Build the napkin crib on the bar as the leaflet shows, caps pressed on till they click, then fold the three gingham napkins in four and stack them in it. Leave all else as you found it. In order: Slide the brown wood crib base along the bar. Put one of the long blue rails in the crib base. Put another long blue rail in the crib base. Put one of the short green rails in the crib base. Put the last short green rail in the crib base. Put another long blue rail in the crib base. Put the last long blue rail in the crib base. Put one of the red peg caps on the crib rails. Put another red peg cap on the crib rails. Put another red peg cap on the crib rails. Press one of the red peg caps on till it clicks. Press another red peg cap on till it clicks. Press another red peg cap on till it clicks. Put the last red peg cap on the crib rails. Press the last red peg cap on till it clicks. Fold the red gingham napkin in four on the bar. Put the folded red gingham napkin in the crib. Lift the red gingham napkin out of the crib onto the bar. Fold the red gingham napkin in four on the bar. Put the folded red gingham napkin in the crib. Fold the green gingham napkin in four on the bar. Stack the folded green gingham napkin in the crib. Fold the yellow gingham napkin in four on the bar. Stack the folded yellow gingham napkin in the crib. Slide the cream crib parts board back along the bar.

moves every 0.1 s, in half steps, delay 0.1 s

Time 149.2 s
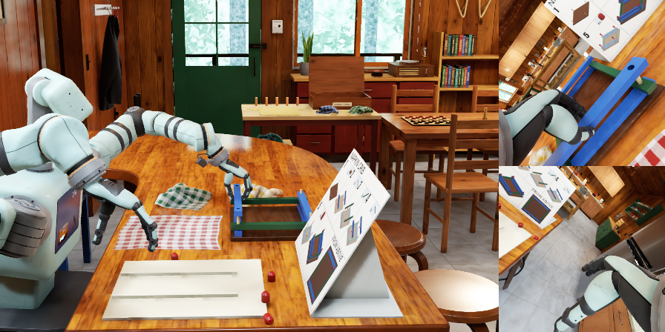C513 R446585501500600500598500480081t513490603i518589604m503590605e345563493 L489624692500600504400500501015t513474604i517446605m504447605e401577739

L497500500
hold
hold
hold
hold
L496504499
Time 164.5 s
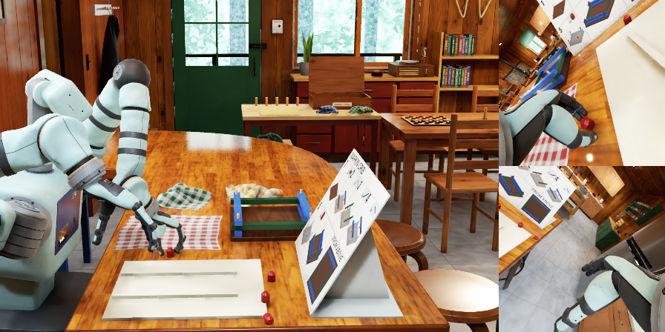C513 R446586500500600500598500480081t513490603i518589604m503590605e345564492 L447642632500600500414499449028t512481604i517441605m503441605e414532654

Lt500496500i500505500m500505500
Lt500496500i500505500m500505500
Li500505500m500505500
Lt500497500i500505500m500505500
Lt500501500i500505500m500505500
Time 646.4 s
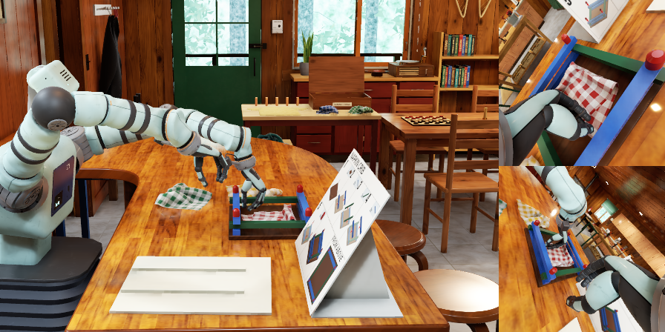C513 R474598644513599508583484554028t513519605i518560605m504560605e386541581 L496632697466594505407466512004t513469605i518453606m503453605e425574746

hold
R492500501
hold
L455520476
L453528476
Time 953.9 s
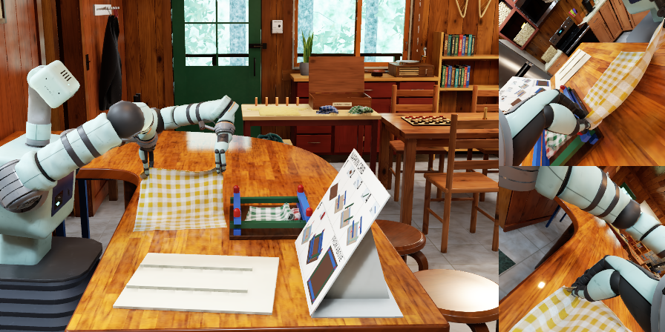C513 R418614726500600500503500600000t512536605i518541605m504538605e413555631 L474614733500600500499500600000t512461604i518458605m504466603e406584788

hold
hold
R495500491 L484502482500504498500
R494502483500498498500 L485504474500502498500
R493504477500496498500 L486506468500500498500
R494504471500496500500 L486506464501500496500
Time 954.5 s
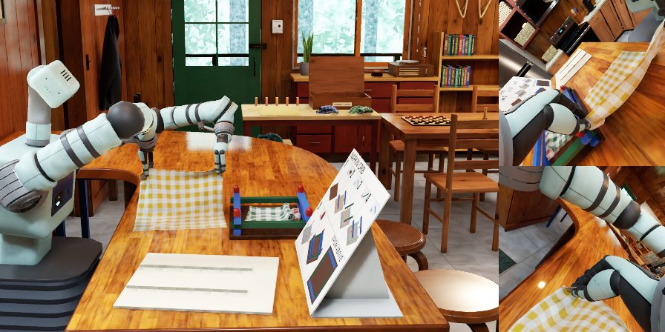C513 R418615724500600500501500600000t512536605i518541605m504538605e414555630 L474615731500600500498500600000t512461604i518458605m504466603e407584788

R494504469500496500500 L487504462501498496500
R494504469500496500500 L486506464501498496500
R494506471500494500500 L486508466499498496500
R494506471e524544469 L488508466499498496500
R496508471498496500500e522542469 L490508467501498496500
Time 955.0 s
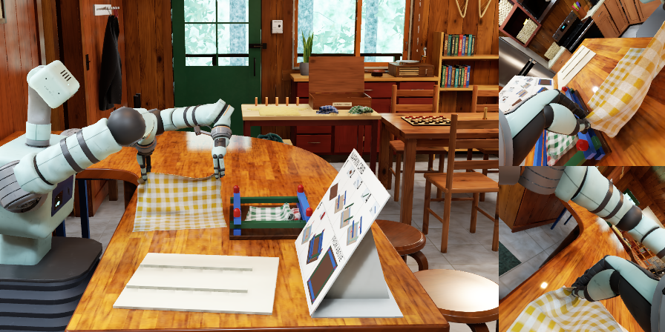C513 R418616716500600500496500600000t512536605i518541605m504538605e416557622 L474616723503600499494501600000t512461604i518458605m504466603e407585787

R496510471498494498500e521542474 L490510467501498496500
R494512471500494498500 L492510467501498496500
R493512473500496500500 L492510469501496496500
R495512473500496500500 L492512469
R495514473498496500500 L494512471500498498500
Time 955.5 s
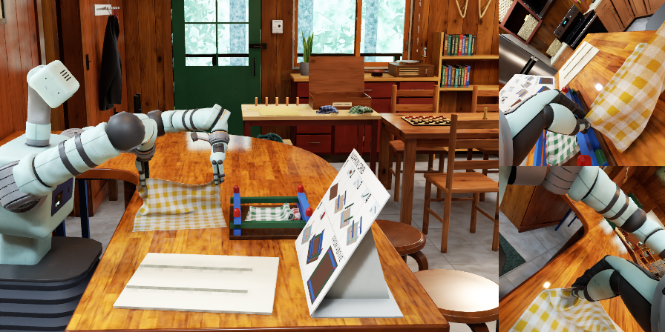C513 R418619708500600500491500600000t512536605i518541605m504538605e416559615 L474619715506600500490500600000t512461604i518458605m504466603e409586785

R495516473498498500500 L494514471500498498500
R495516475500498500500 L494514471501498496500
R495516475500498498500 L493516473
R495518475498498498500 L493516473498498498500
R495518475498498500500 L495516473
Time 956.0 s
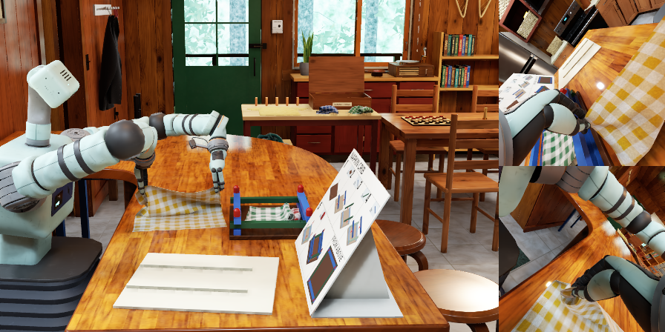C513 R418623701500600500488500599000t512536605i518541605m504538605e417563608 L474623708508600501488500599000t512461604i518458605m504466603e412587783

R495520477500498500500 L495518473500498498500
R495520477 L495518475
R495520477500498500500 L495516475
R495520477 L495518475
R495520479 L495520475
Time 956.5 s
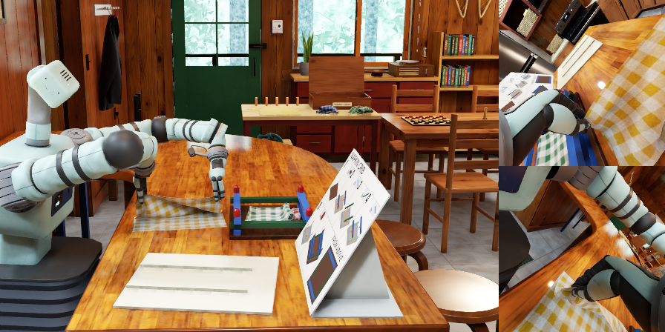C513 R418628695500600500486500599000t512536605i518541605m504538605e418567601 L474628702508600501487500599000t512461604i518458605m504466603e414590780

R497522479 L495520477
R497522479 L495518477
R494522481 L497518477
R496524481498500498500 L495520475500500498500
R497524479 L495520477
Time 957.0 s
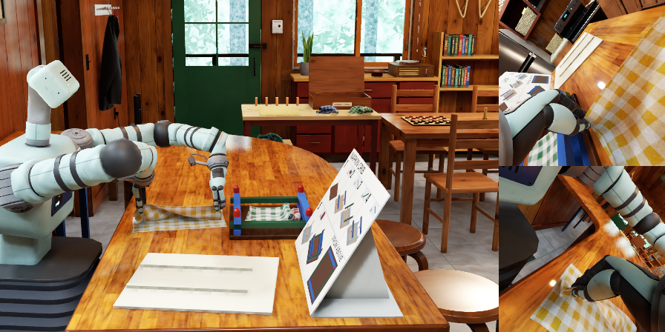C513 R418633689500600500486500599000t512536605i518541605m504538605e418571596 L475634696508600501487500599000t512461604i518458605m504466603e417593776

R496522481 L495520477
R496520483 L494518481
R496518487 L494514483
R495516491 L494512487
R495510495 L493508491
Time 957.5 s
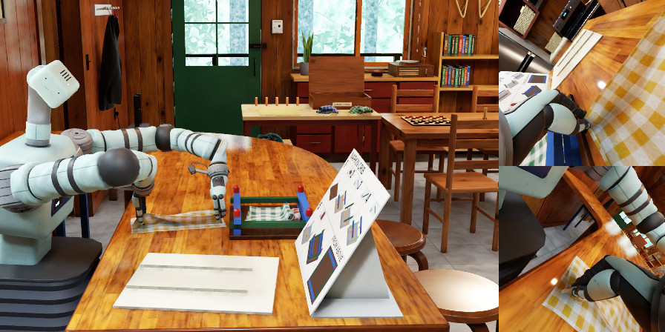C513 R419639684500600500486500599000t512536605i518541605m504538605e417575591 L476639692509600501486500599000t512461604i518458605m504466602e419595772

R494506499
hold
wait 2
L491500495
hold
hold
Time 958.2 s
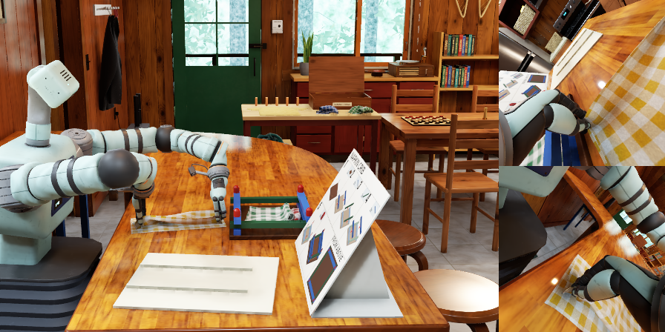C513 R419639683500600500486500599000t512536605i518541605m504538605e417576590 L476640691509600501486501599000t512461604i518458605m504466602e420596772

hold
hold
hold
R496502503 L490500499
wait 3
R492504499
R490504497
